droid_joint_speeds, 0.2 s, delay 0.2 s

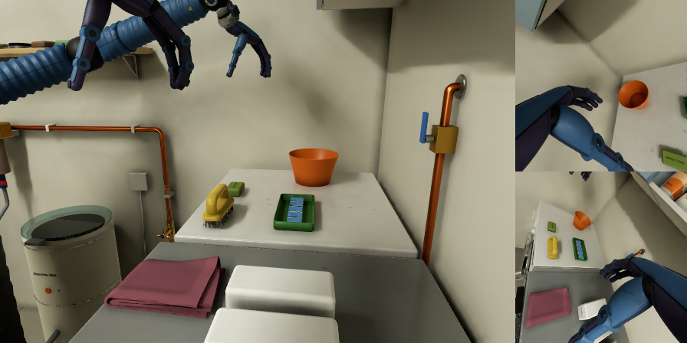R joints 26 96 23 130 98 -91 42, 437 -458 360, 0 0 -100, 100 0 0, 116, tips 15 -27 139, 23 111 142, 6 111 142, -11 111 137. L joints 115 11 -84 64 -107 85 -127, 905 -69 369, 0 0 -100, -100 0 0, 116, tips 15 27 139, 23 -111 142, 6 -111 142, -11 -111 137. Torso joints 276. Camera 295 -961 368, 56 78 -28, 81 -59 -1

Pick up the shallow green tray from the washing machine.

[0.07, -0.30, -0.01, 0.00, -0.09, -0.08, -0.18, 0.00, 0.000, 0.020, 0.005, 0.000, -0.010, 0.000, 0.000, -0.005, 0.000, 0.000, -0.025, 0.000, 0.00, -0.01, 0.00, -0.01, 0.00, 0.00, 0.00, 0.00, 0.000, 0.000, 0.000, 0.000, 0.000, 0.000, 0.000, 0.000, 0.000, 0.000, 0.000, 0.000, 0.000]
